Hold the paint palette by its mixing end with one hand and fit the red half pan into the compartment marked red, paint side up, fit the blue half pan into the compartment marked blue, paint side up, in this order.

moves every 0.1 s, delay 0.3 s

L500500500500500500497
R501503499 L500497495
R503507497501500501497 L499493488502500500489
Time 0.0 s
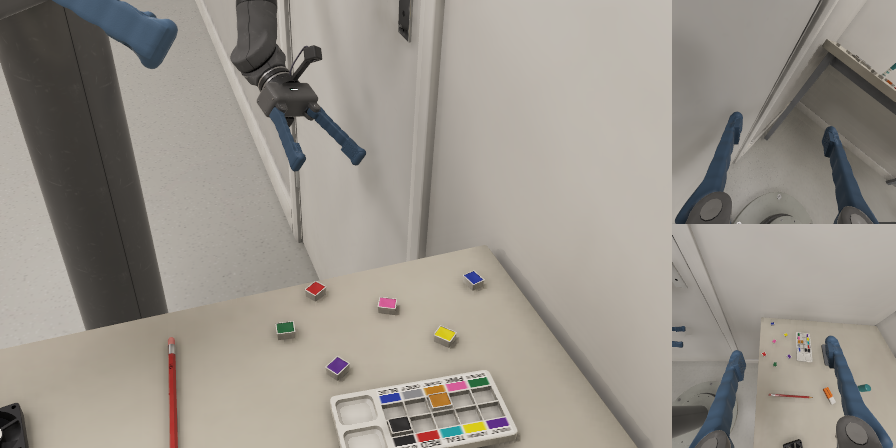C537 R464555384579561507532469411124e340548353 L495662508551537422429467438124e457578616

R507514495502501501500 L499487476504499500500
R510521492502501502493 L499481464505498501482
R514529489503502502500 L499474453506498501500e490521488
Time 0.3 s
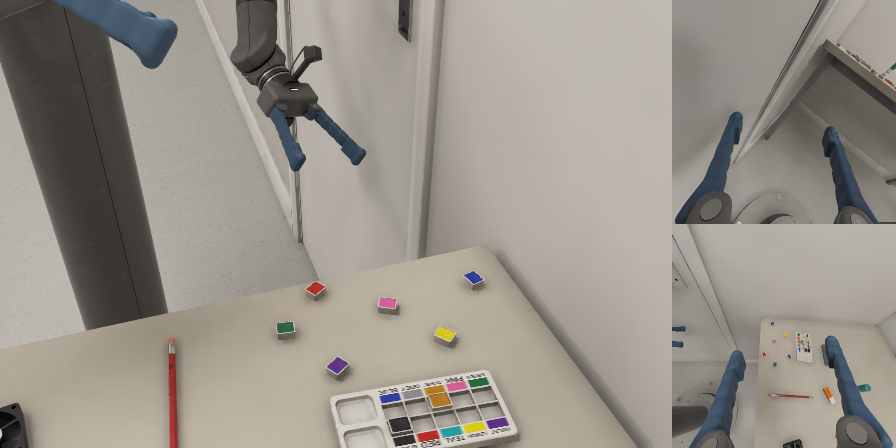C537 R464555384579561507532469411124e340548353 L495662508551537422429467438124e457578616

R516536486504502503490 L499469445507499501492e509524481
R519541485504503504500 L498467441508499501500e525528474
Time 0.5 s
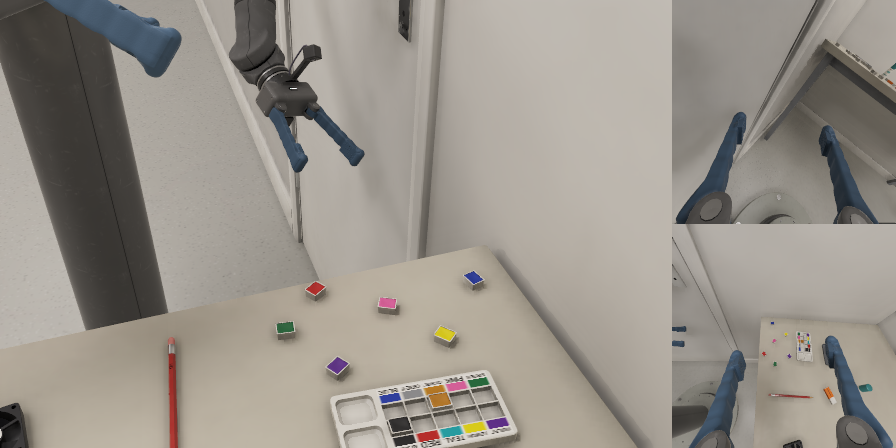C537 R464556383578562508532470410124e341549353 L495661505551539423429468437113e455579616

R520543484504503504496 L497468440509499502491
R520543484504503504500 L496469440509499502500
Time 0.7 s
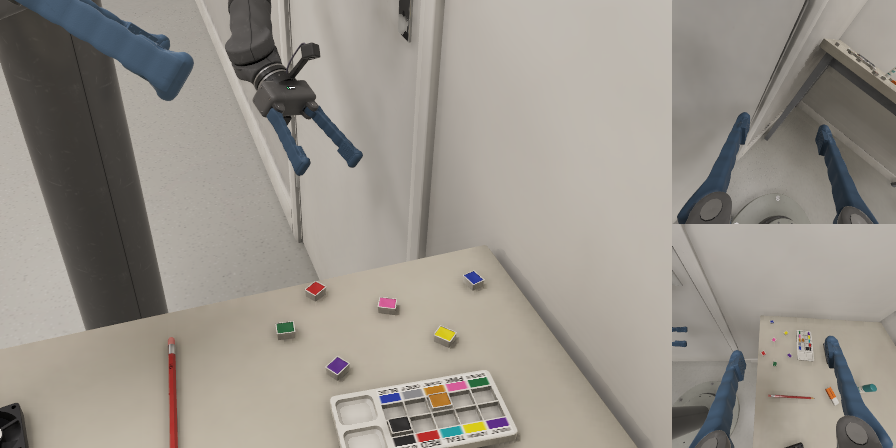C537 R467561382578562508532472410118e342551353 L495657498552541425431469435104e452582614

R520544483504503504497 L496469440509500502491
R520544483505503504500 L495469440509500502500
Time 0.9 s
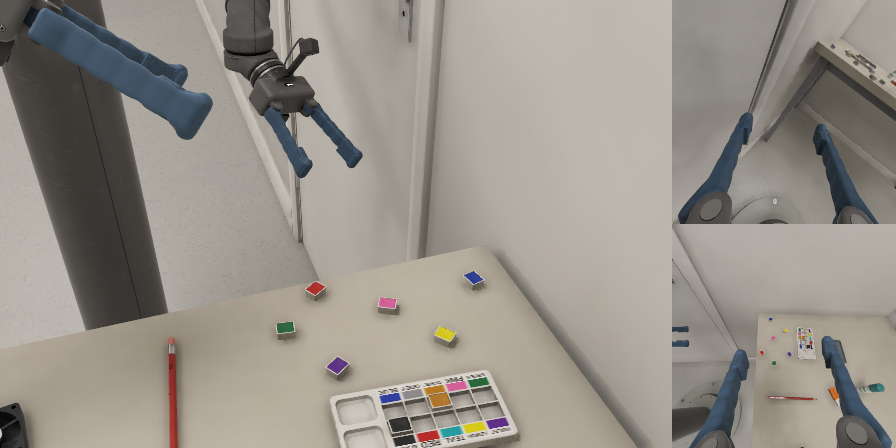C537 R470567379577564509531475408114e344555354 L495651488553544427431472433096e455586610

R520544484505503504496 L496468440509500501491
R520544483504503504500 L496467440509500501500
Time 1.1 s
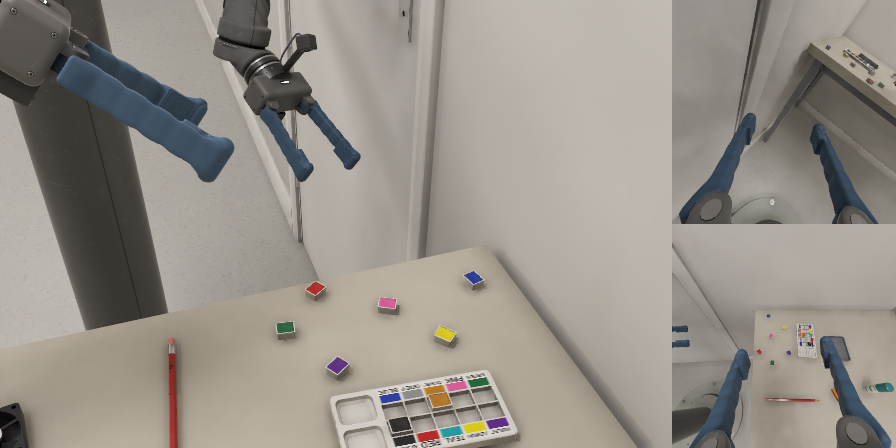C537 R473574377575565509531478407110e347560354 L495646478554548431433474430087e459593604

R520544483504503504497 L497467440509500502491
R521543483503503504500 L497467440509500502500
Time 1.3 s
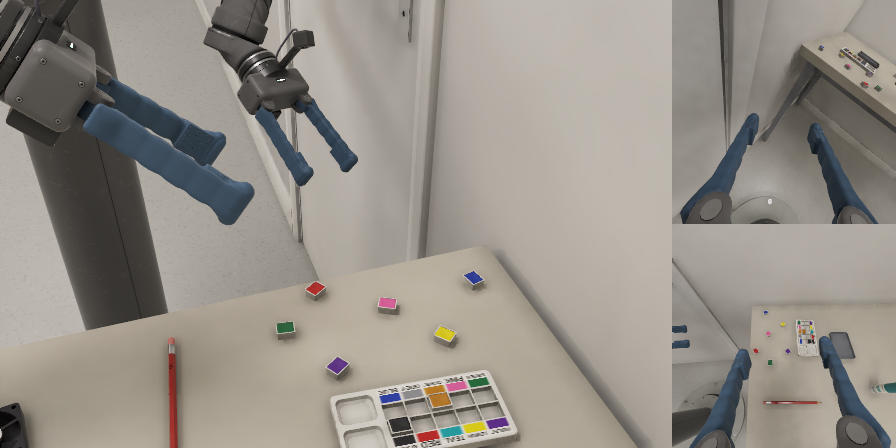C537 R476581374574567510530481406107e350564355 L494641468554552433433477429078e462600595

R521542482504503504496 L497467440509499502491
R522542482504503504500 L497468439509499502500
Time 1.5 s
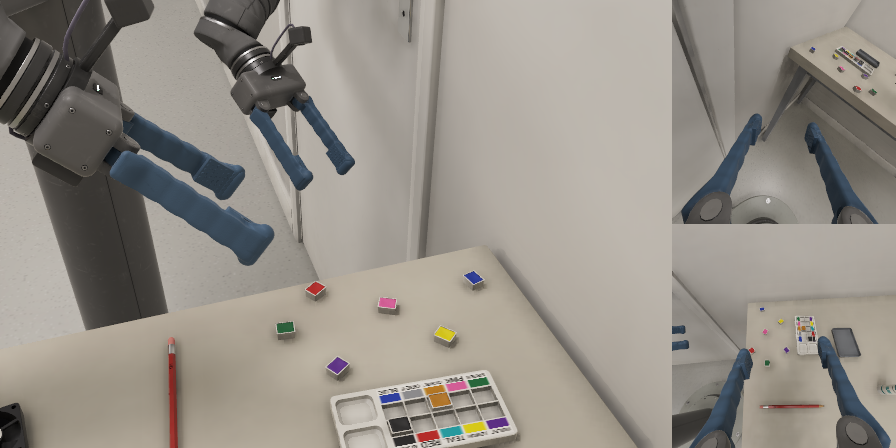C537 R480589371572568511529484405103e353568356 L494636458554555436434481428069e464608583

R523541481504503504500 L497469439509499502491e515506400
R524540481504503504500 L497473437509499502500e515496402
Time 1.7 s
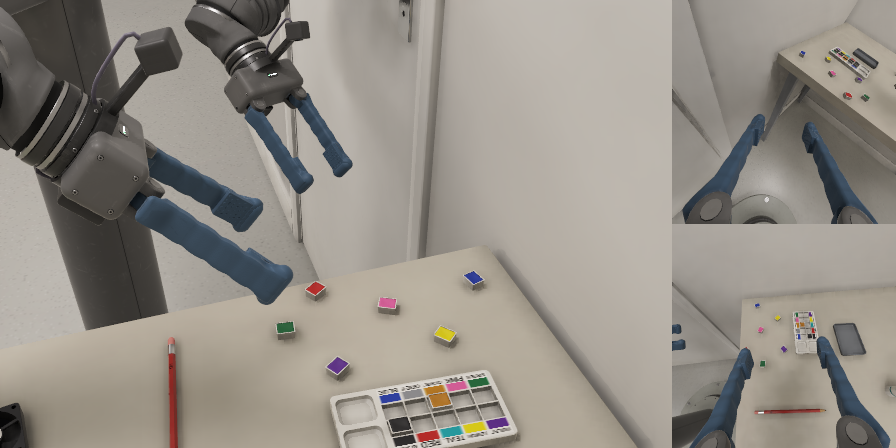C537 R483596368571570511528487405100e356571357 L493630448553559439434484427060e465614568

R524538480503504504496 L497480435509499502495e513488406
R523534481503504503500 L497490435509499502500e507484414
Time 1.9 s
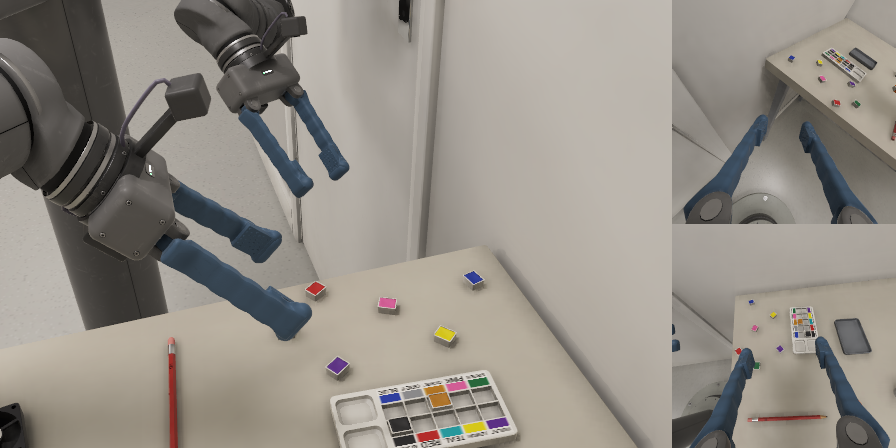C537 R487603365569571512526490404096e360575357 L493625439553562443435487425051e467618552

R522530482503503503500 L497501436509499502500e501481425
R520524484503503503500 L497510444508499502500
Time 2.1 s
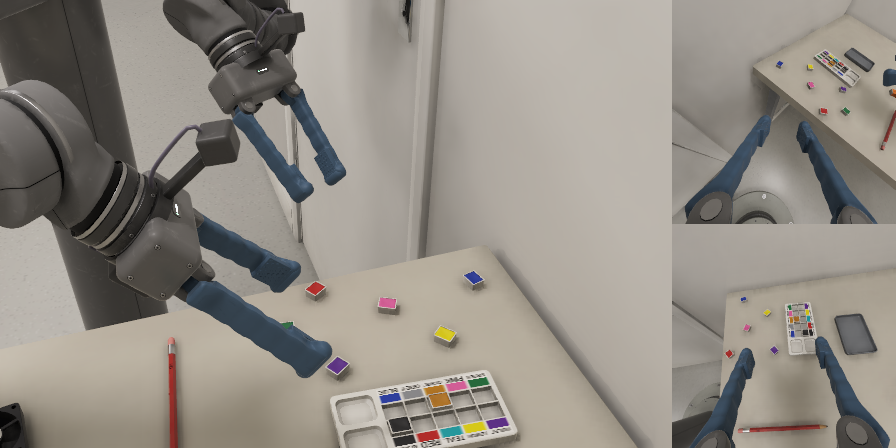C537 R491609362568572513525493403096e364578358 L492620428553566446435490424042e469618536

R516520487 L498516453507500502500
R513515490501502502500 L498517466505500502500
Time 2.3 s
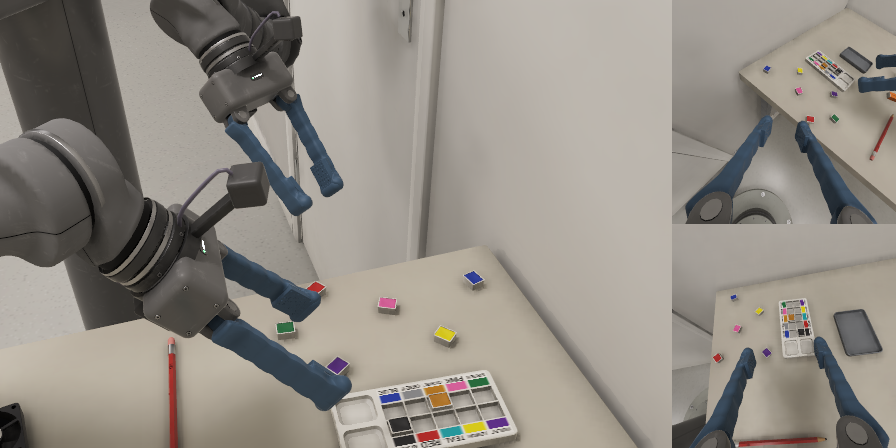C537 R495615359567574513523496403092e369580360 L492618417552569450436493423037e471615521

R509511492 L499515477503500501497
R506506495501501501500 L500510487502500501500
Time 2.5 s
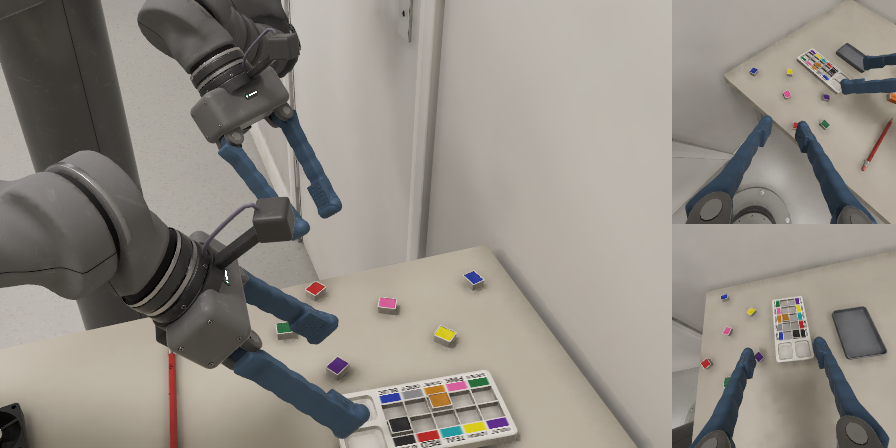C537 R498620356566574514522498403092e374582360 L491619407552572454437497423037e471612509

L500506494
hold
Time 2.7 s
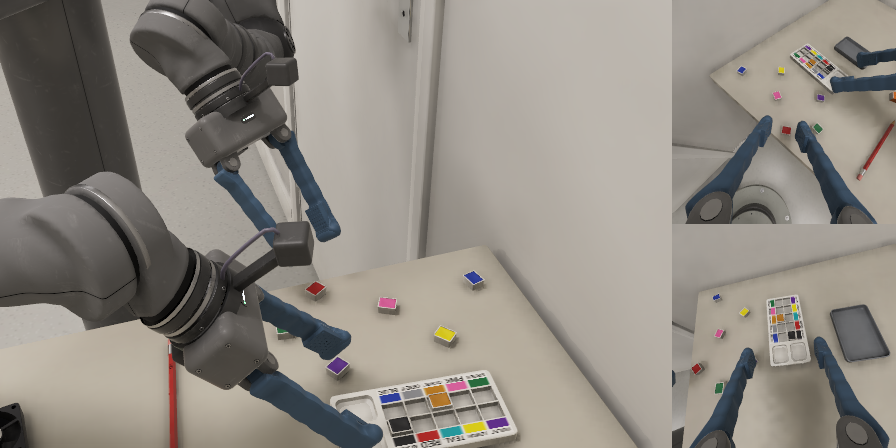C537 R500623354565575514521499402092e377583361 L491622401551574457437499423037e469610502

hold
hold
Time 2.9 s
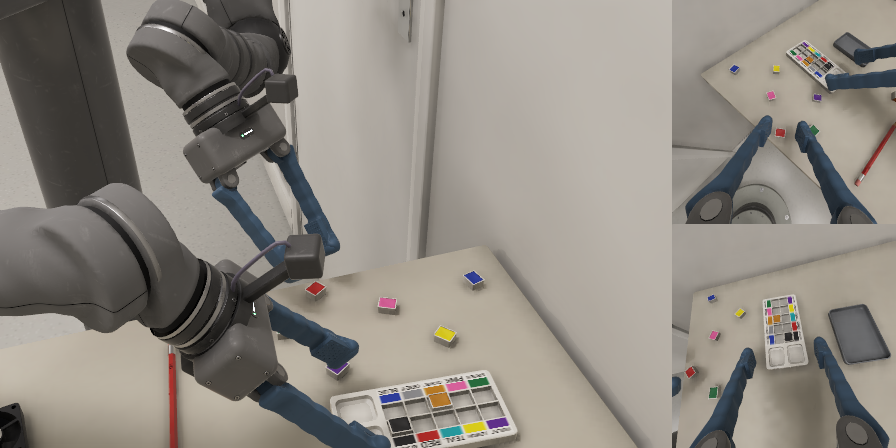C537 R502624353564575514521500402092e378583361 L491624398551575459437500422037e468609500

hold
hold
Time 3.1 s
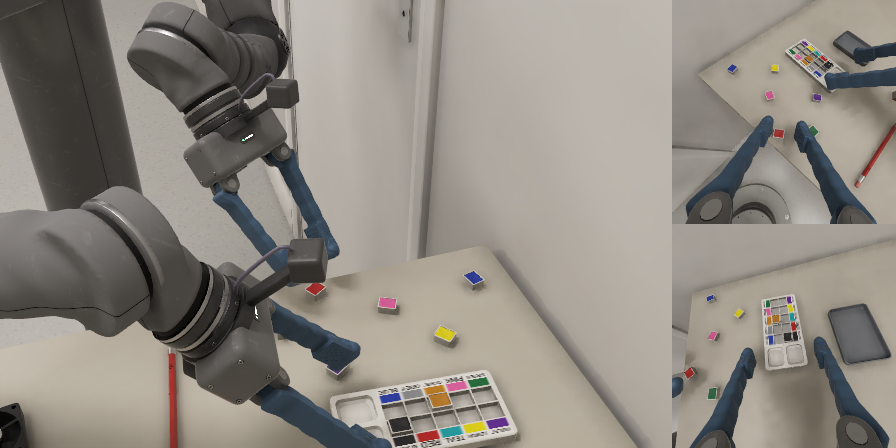C537 R502624353564575514520501402092e379583361 L491624397551576459437500423034e467609500

R502505501499500500496 L502505501
R503510501499500500494 L504510501499501500497
R505516502 L506516501
R506517502 L506518501
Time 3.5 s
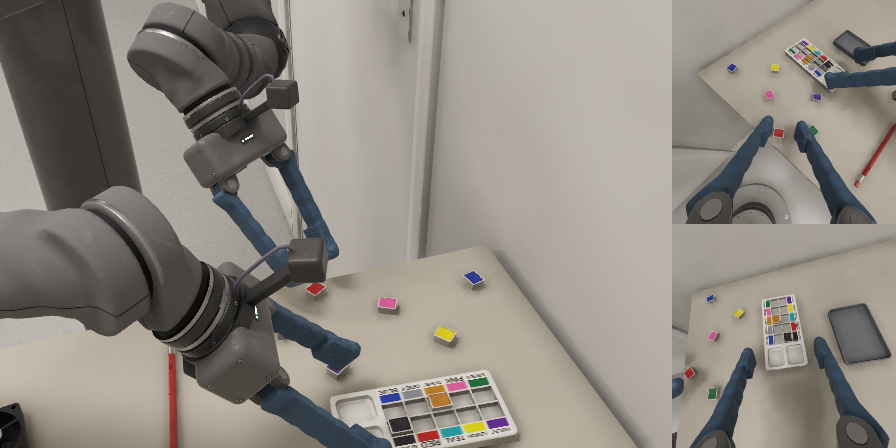C537 R502624353564575514520500402092e379583361 L491624397551576459437500423034e467609500

R506516502 L504516500
R504512501 L503513500
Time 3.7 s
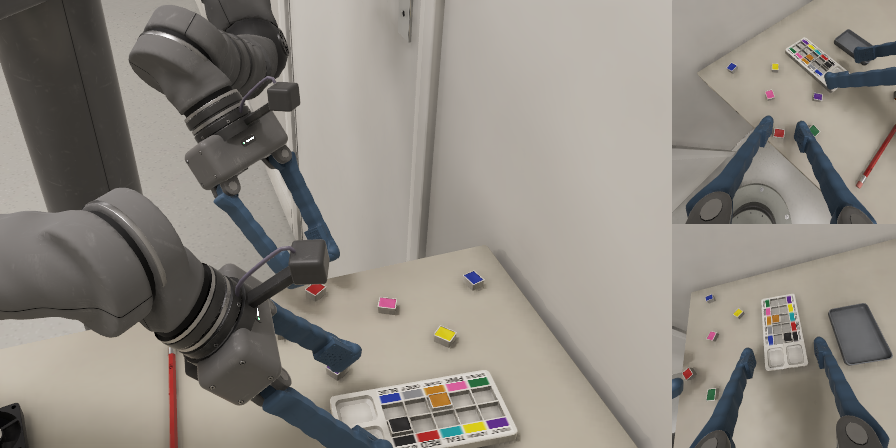C537 R502625353564576513520500402092e379583362 L491626397551576458437500423034e467610500

R502508501
L501504500
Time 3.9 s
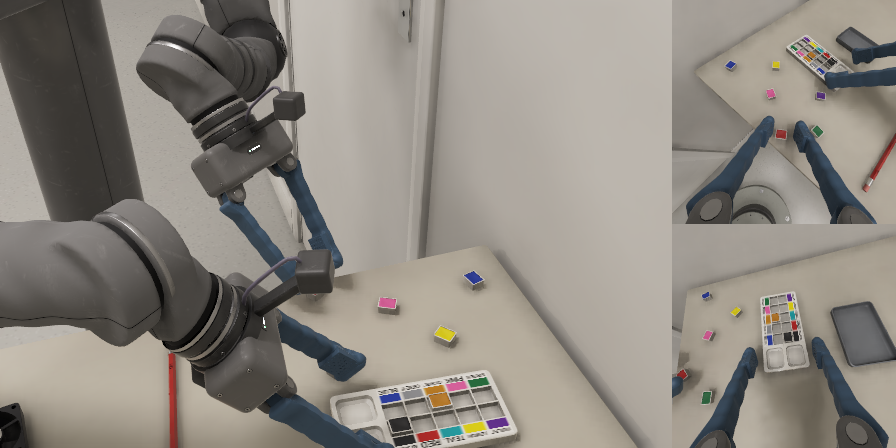C537 R503628353564576513521500402086e380585362 L492628397550575458436500423031e466611502

hold
R500500500500501500480 L500501500500500500483
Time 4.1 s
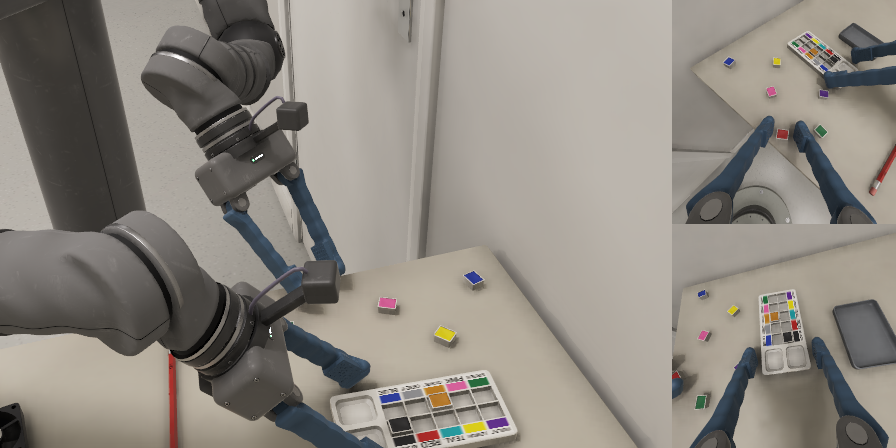C537 R504631354564576513520500402086e381585363 L493631397550575458436499423031e465611503

Re501503503
hold
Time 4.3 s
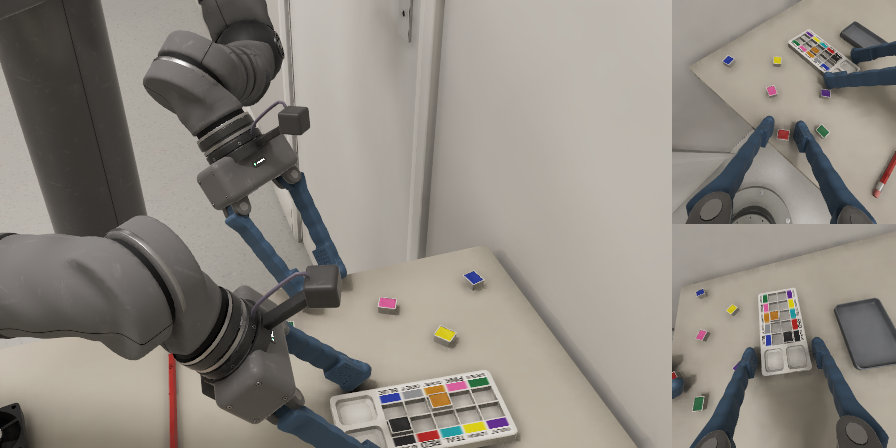C537 R504632354564576513520500402086e381586363 L493632397550575458436499423031e465611503

hold
hold
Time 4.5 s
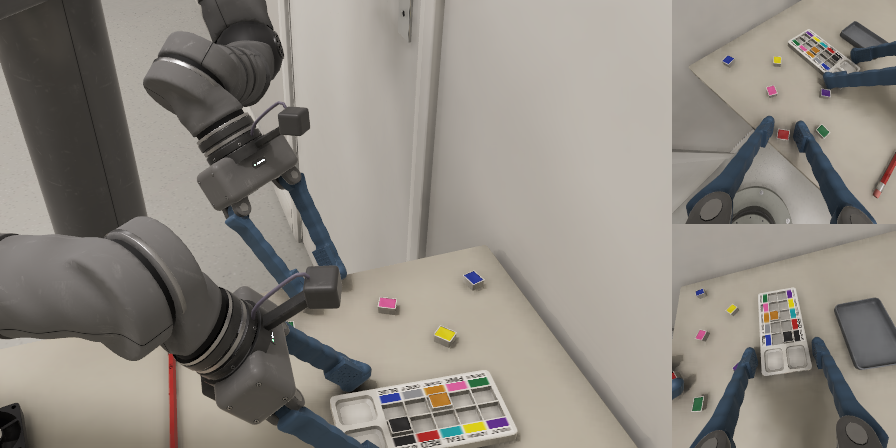C537 R504632354564576513520500402086e381586363 L493632397550575458436499423031e465612503

hold
R500499500 L500498500500500500496
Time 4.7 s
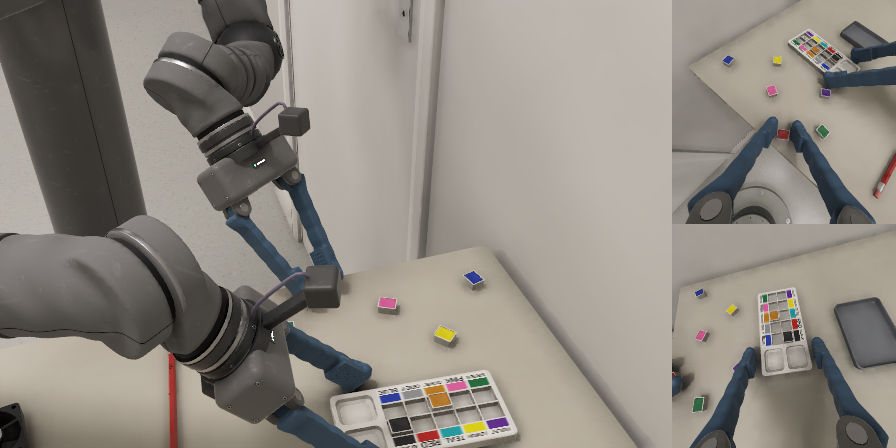C537 R504632354564576513520500402079e381587364 L493632397550575458436499423018e465612503

R500494500 L500493499e506497498
R500488500500498500500 L501485498499500501500
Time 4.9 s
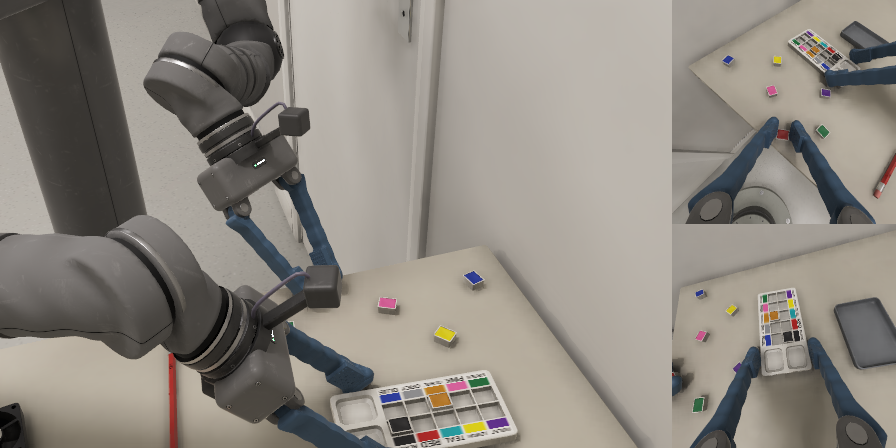C537 R504632354564576513520500402075e381587364 L493632397550575458436499423018e465612503

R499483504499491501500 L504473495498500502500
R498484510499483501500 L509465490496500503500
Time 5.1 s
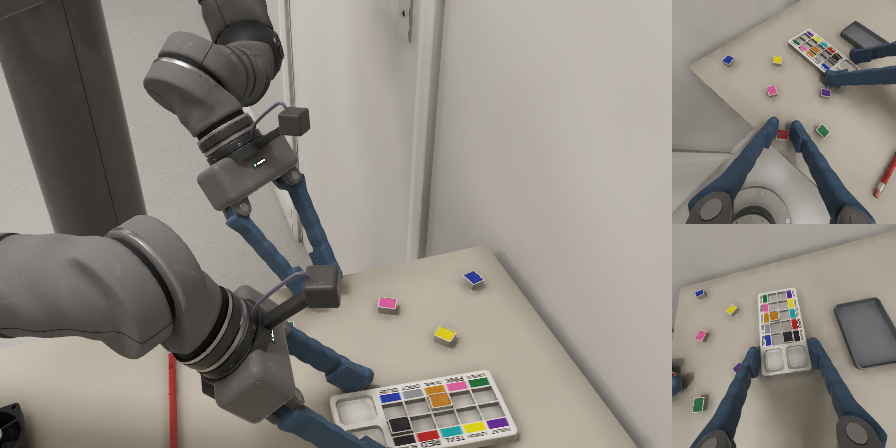C537 R504632354564576513520500402075e381587364 L493632397550575458436499423018e465612503

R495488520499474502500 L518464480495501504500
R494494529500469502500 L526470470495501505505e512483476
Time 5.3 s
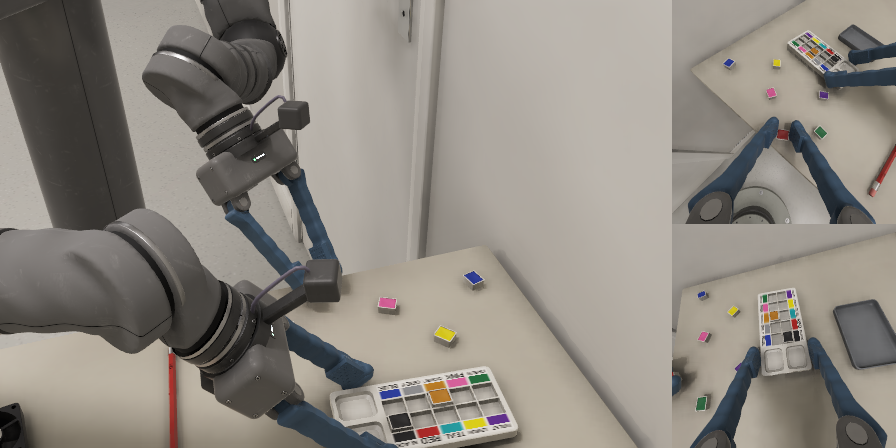C537 R504630354564576513520500402075e381586364 L493629397550575457436499423018e466611503

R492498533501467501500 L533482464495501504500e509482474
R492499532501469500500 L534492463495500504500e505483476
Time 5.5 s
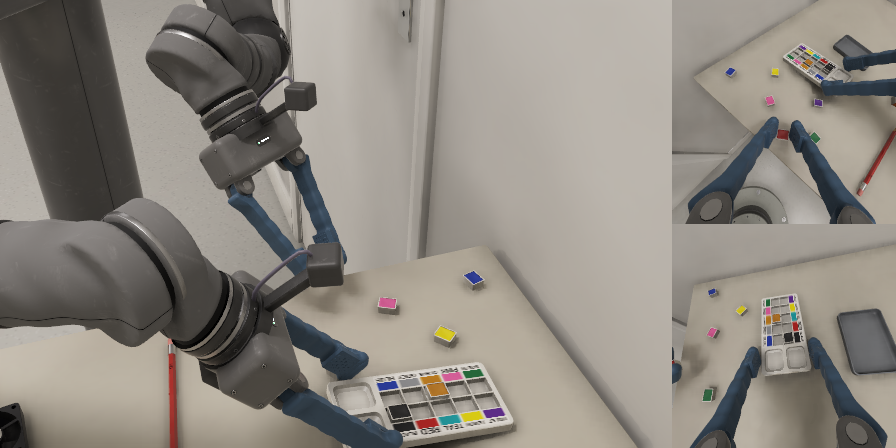C537 R504627356562576519530499405076e382584362 L495623395549575455436496423019e468609501

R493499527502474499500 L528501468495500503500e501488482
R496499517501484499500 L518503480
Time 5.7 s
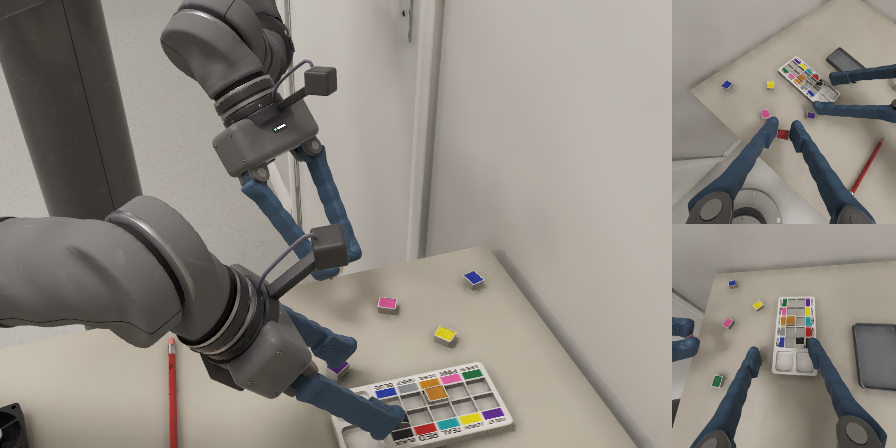C537 R503626360556577529547499412067e384581360 L499618390546575453436492424018e470607497

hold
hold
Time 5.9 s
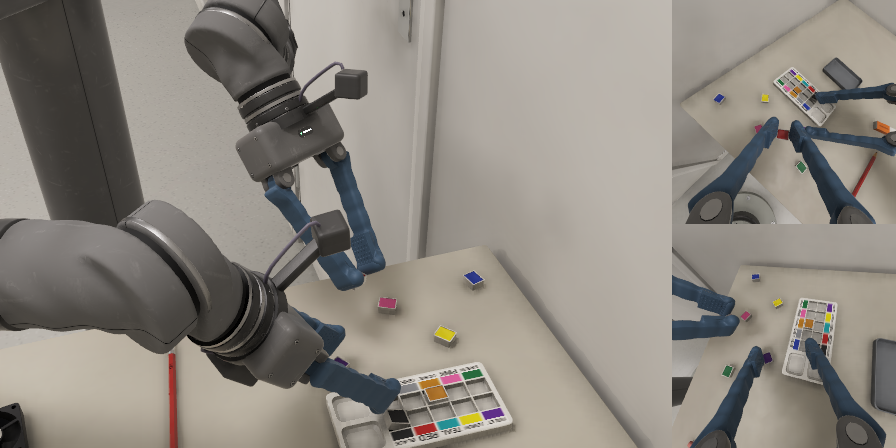C537 R502626366551577539562499421066e387579360 L505617384545575452436489424018e471603492

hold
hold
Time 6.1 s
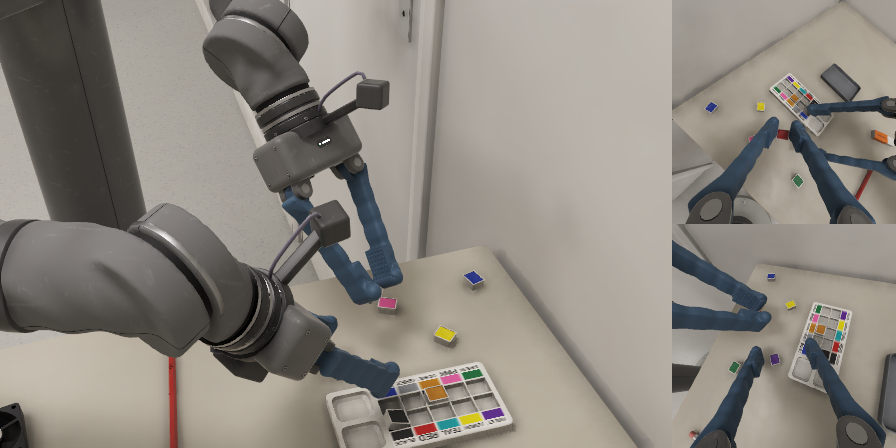C537 R501626368547576544569499427066e389578359 L508618381544575450436487424018e471602490

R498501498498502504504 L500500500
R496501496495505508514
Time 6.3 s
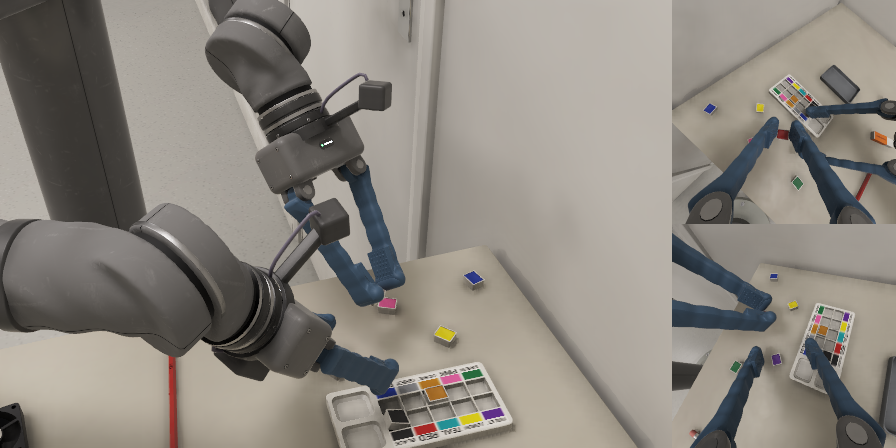C537 R501626369547576544569499428066e389578359 L508618380544575450436486424018e471602490

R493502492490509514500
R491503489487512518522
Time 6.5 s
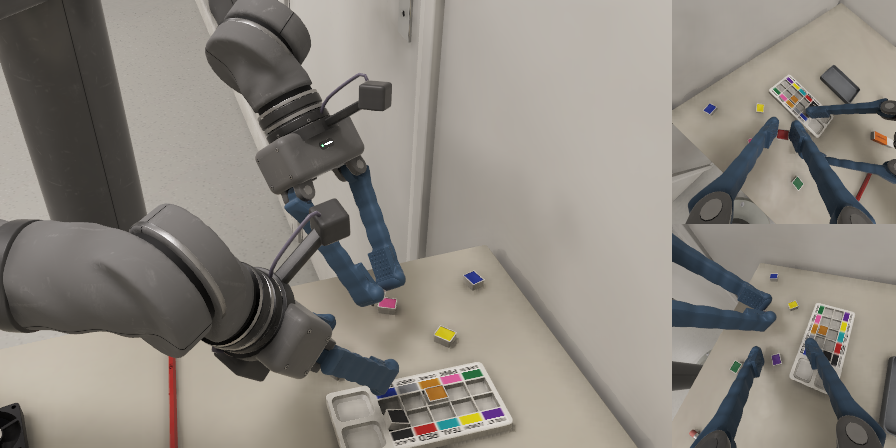C537 R501626369547576544569500428066e389578359 L508618380544574450436486424018e471602490

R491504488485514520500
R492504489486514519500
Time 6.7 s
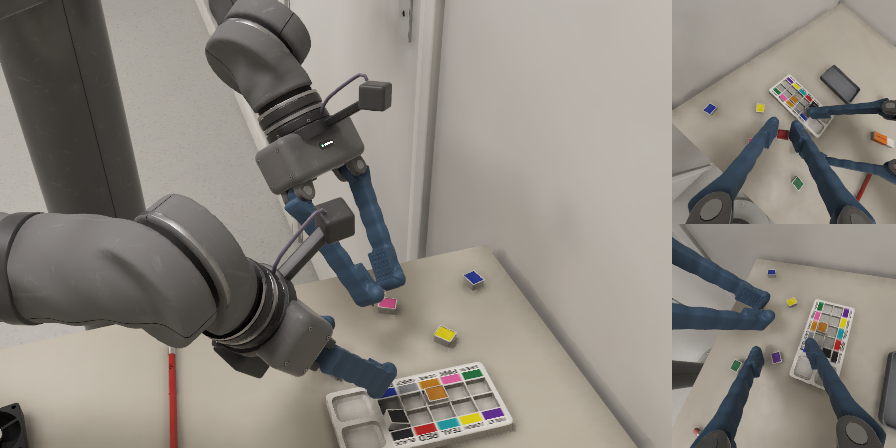C537 R500626368544580541567501426066e389577359 L508618380544575450436486424018e471602490

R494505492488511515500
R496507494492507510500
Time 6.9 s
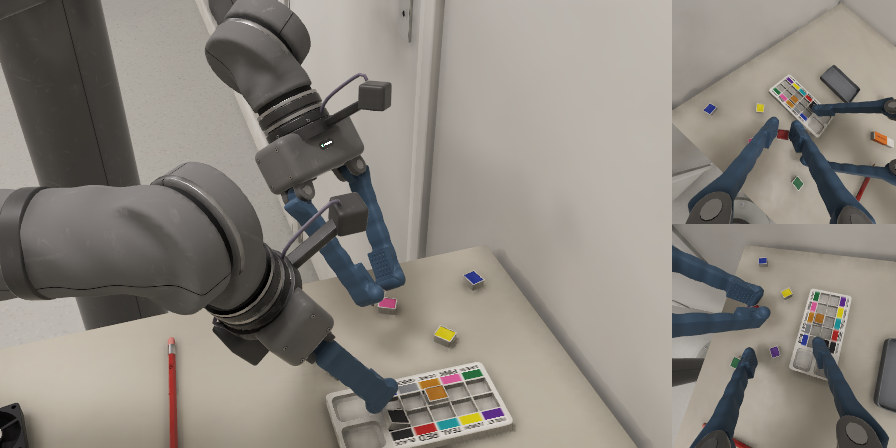C537 R499627366538587532561502421088e391575358 L508618380544575450436486424018e471602490

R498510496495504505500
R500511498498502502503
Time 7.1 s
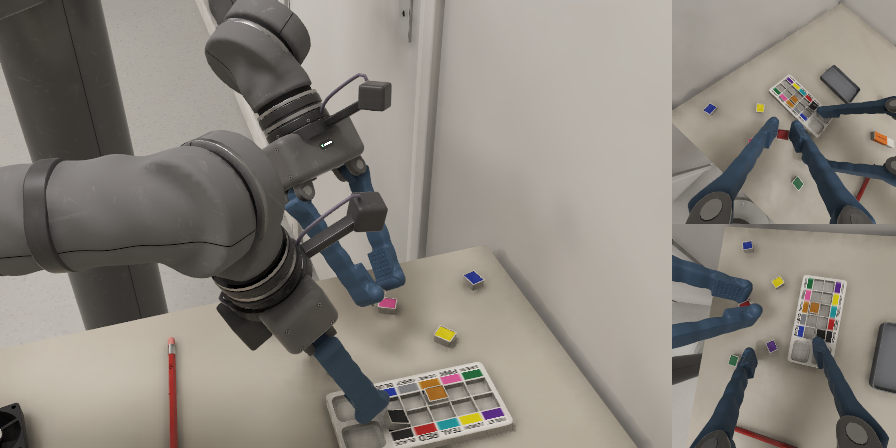C537 R497627364531593522555501416088e393572357 L508618380544575450436486424018e471602490

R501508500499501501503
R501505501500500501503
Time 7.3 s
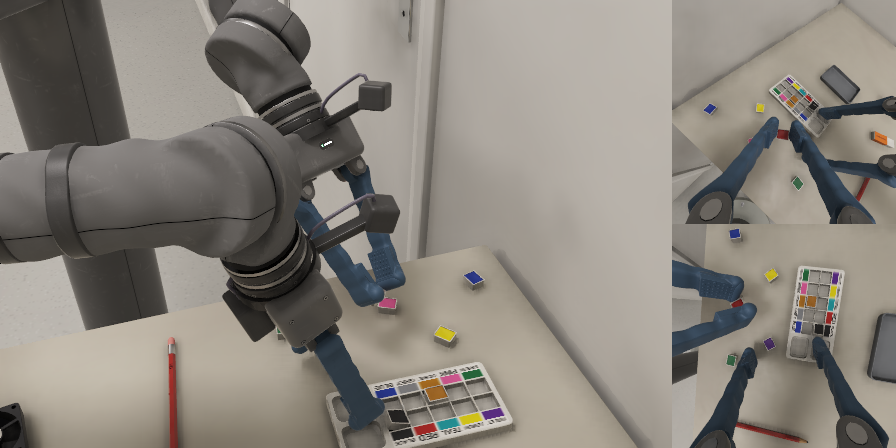C537 R497629364526595516551501414088e396570356 L508618380544575450436486424018e471602490

hold
hold
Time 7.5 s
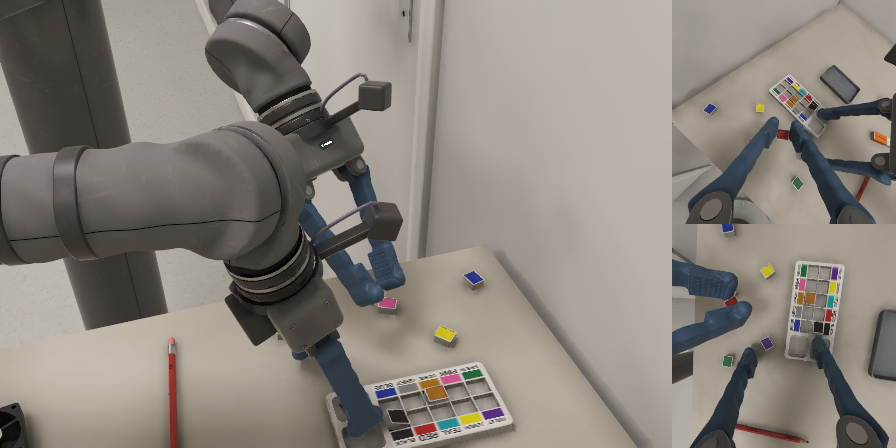C537 R497630363526596515550500414088e396570357 L508618380544574450436486424018e471602490

R500500500
hold
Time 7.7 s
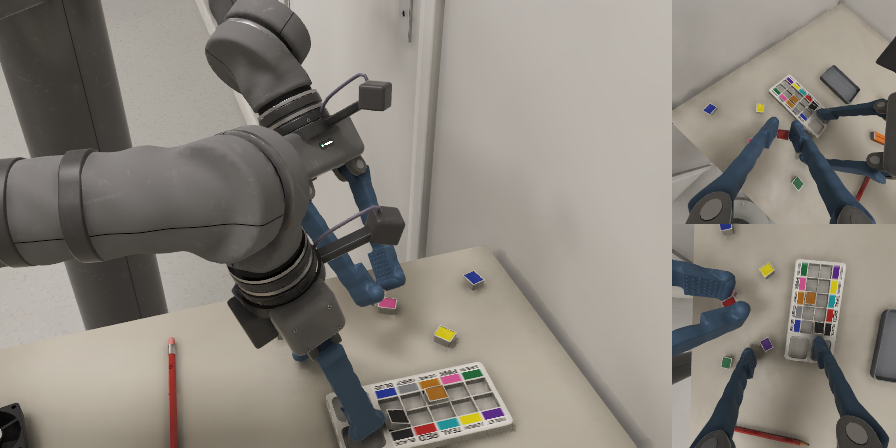C537 R497631363525596515550500414091e397570357 L508618380544574450436486424018e471602490

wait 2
R501500500
R503500501
R504500501
R504500501
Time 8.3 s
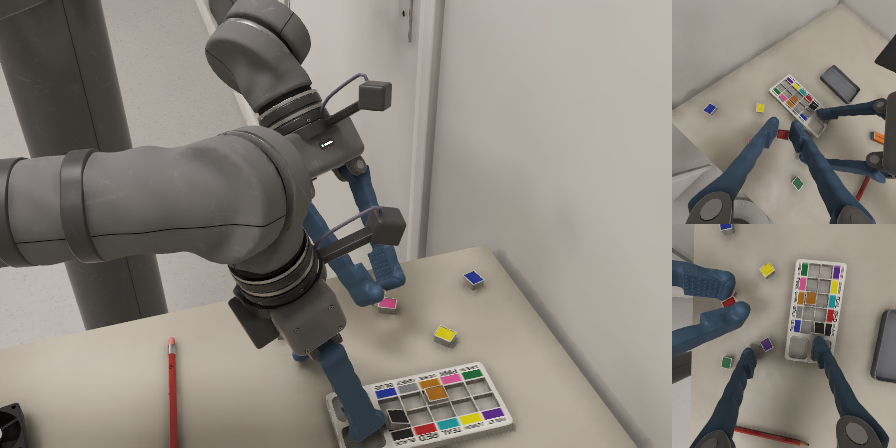C537 R497631363525596515550500414091e397570357 L508618380544575450436486424018e471602490

hold
hold
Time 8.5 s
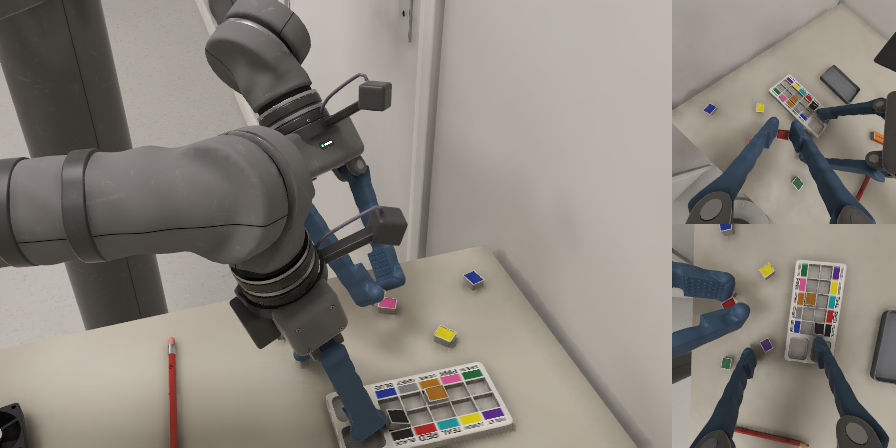C537 R497631363525596515550500414091e398570357 L508618380544575450436486424018e471602490

hold
hold
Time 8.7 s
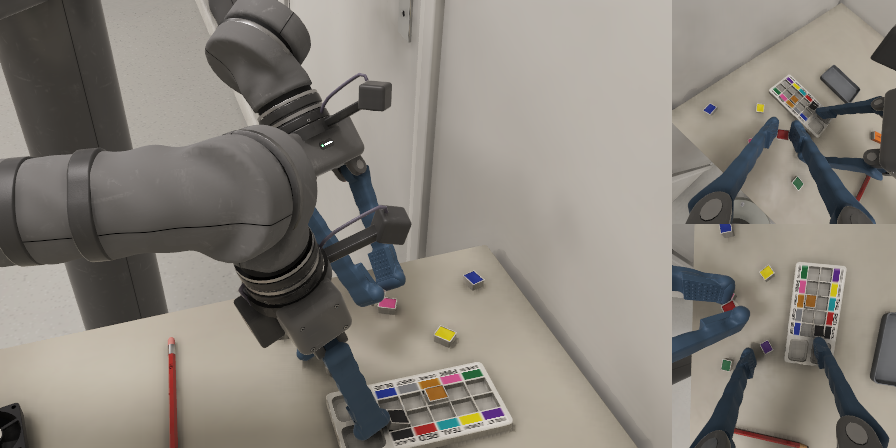C537 R498631364525596515550500414091e398570357 L508618380544575450436486424018e471602490

R501497500500502497494
R502495499501504495500
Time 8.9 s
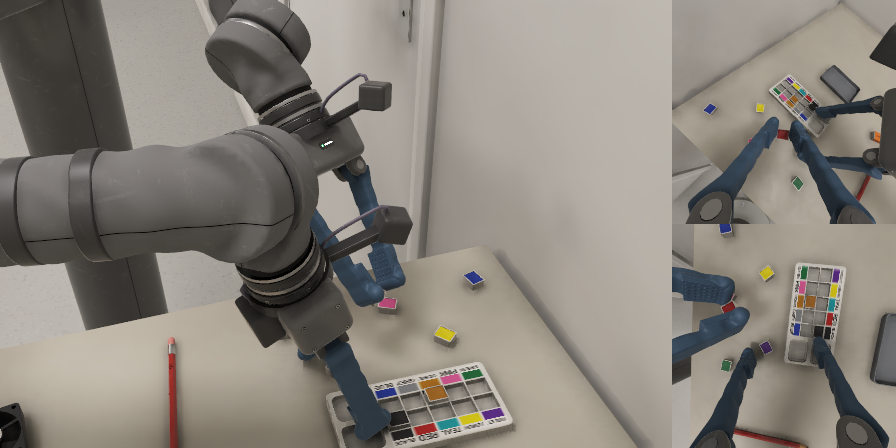C537 R498631364525596515550500414091e399570357 L508618380544575450436486424018e471602490

R503492497502506491500
R504490495504508488500
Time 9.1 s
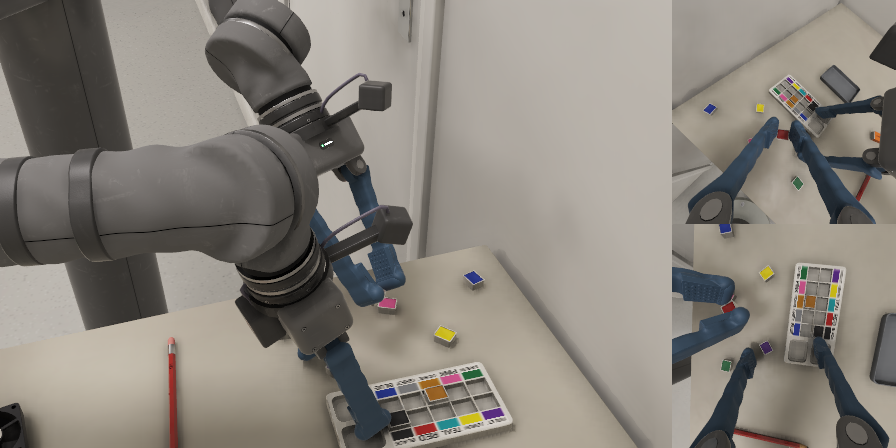C537 R498631364525596515550500414091e399570357 L508618380544575450436486424018e471602490

R507491491505510485500
R508493488506512483500
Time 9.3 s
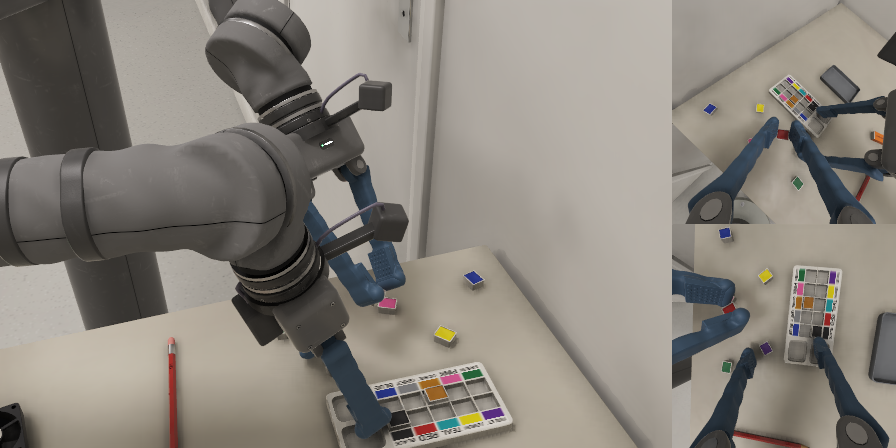C537 R498630363528595515548499412091e397571357 L508618380544574450436486424018e471602490

R510496486507512483500e474523509
R510498485507512483500
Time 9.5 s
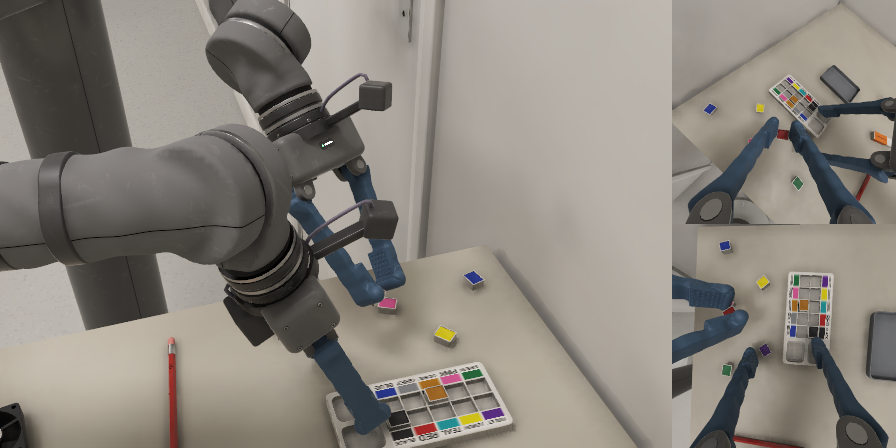C537 R499628363535592515544498410085e394572357 L508618380544575450436486424018e471602490

R509499485507510485500
R507501487506509487500
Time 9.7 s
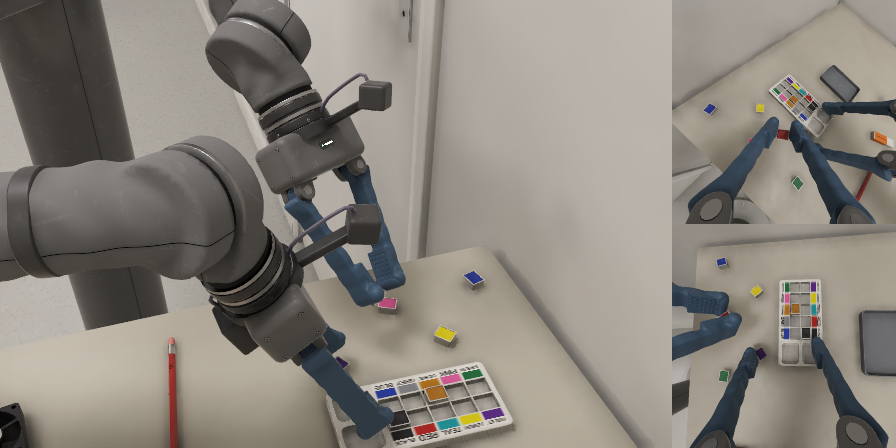C537 R501627361545588516538497407085e390575358 L508618380544575450436486424018e471602490

R506504490504506491500
R504509494502504494500
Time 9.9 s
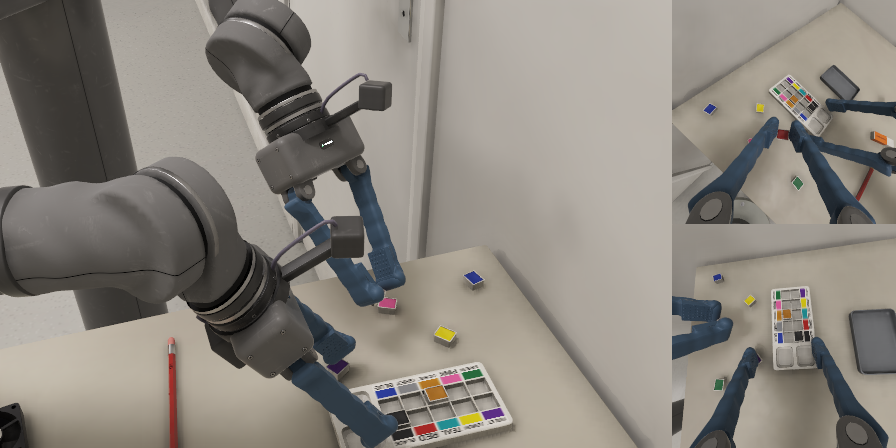C537 R502627358554583516531498405085e386579359 L508618380544575450436486424018e471602490

R502512497
R501513499
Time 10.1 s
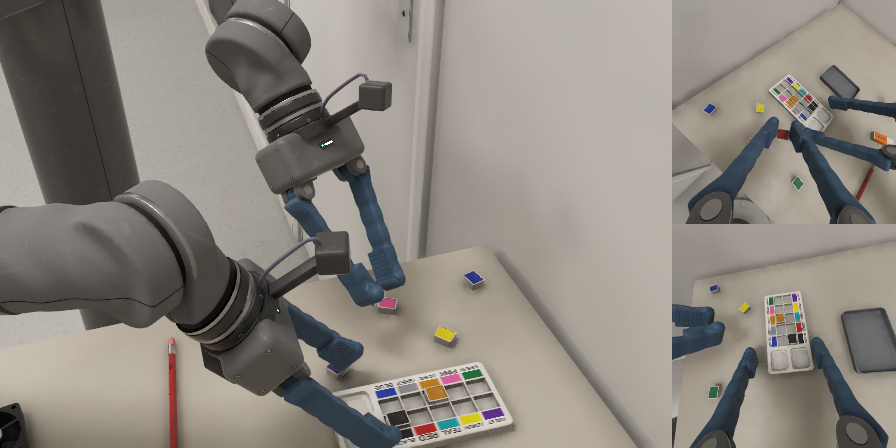C537 R504627356560578516527499404085e383582361 L508618380544574450436486424018e471602490

R500509500500500499500
hold
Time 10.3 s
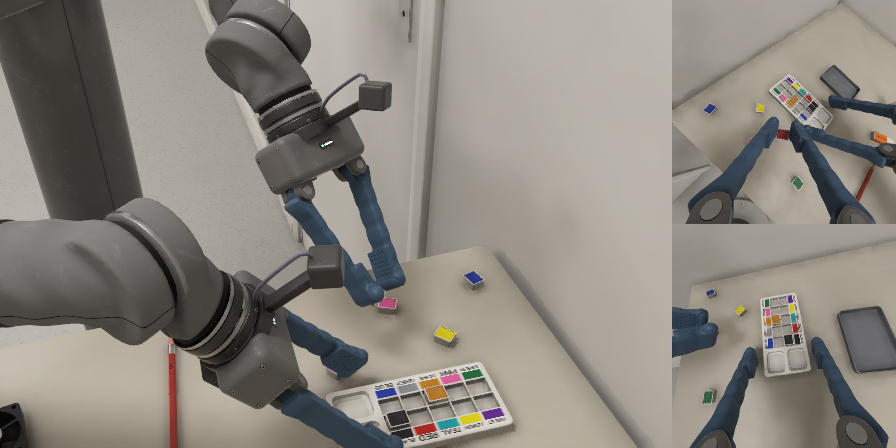C537 R504629355563576516525500403085e382584362 L508618380544575450436486424018e471602490

R500502500
R500501500500500500481
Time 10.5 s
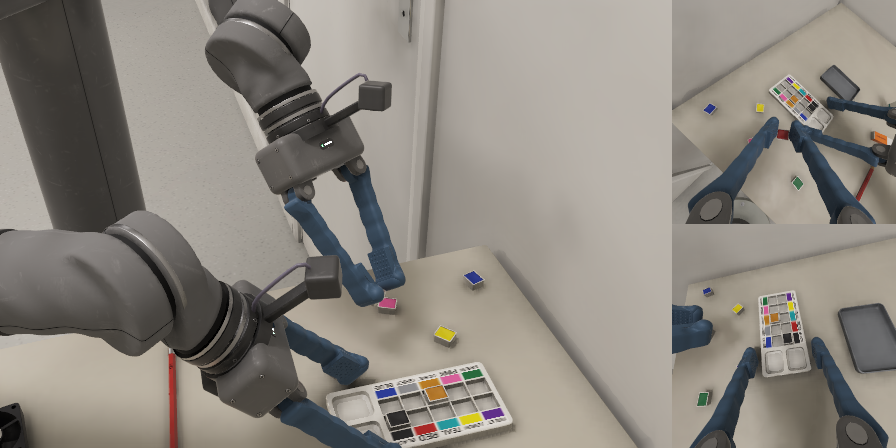C537 R504631355564576516524499403085e381585363 L508618380544575450436486424018e471602490

hold
hold
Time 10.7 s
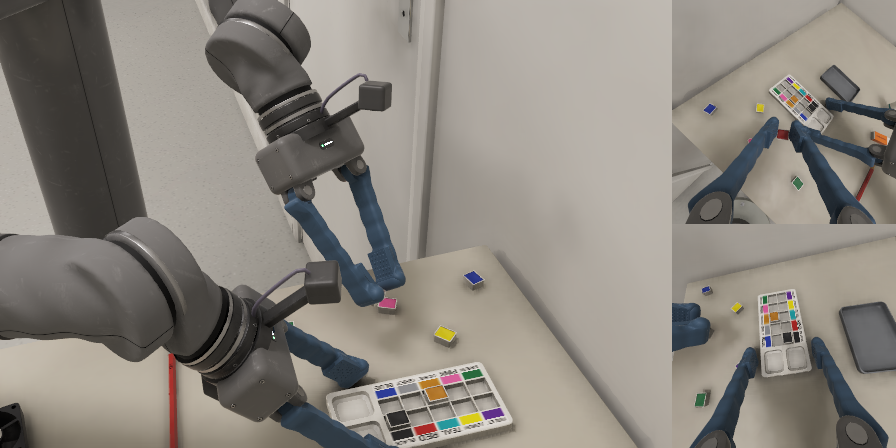C537 R504631355564575516525499403085e381585363 L508618380544575450436486424018e471602490

hold
hold
hold
